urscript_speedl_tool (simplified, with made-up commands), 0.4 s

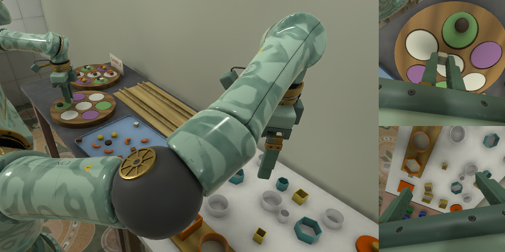R 157 339 392, 0 100 0, 13 0 99, 110. L -443 555 909, 1 100 0, -3 0 100, 16. Base. Camera 634, 3 59 81, 100 -5 0

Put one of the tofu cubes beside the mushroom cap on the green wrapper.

right: speedl(in_tool([0.000, 0.000, 0.000, 0.00, 0.00, 0.00]), a=5)
right: rq_move(0)
left: speedl(in_tool([0.055, 0.053, 0.020, -0.01, 0.00, -0.15]), a=5)
left: rq_move(219)
set_base([0.000, 0.000, 0.000])
